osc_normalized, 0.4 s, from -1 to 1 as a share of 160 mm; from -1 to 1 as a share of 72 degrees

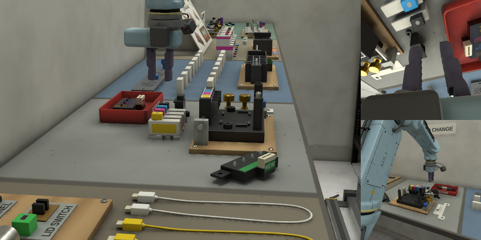R 573 -27 952, 1 0 -100, 99 -16 1, 22. Base. Camera 406 961 1141, 13 -95 -27, -99 -14 -1

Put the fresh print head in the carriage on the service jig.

[-0.402, 0.539, -0.015, 0.002, 0.002, -0.122, 0.39, 0.000, 0.000, 0.000]
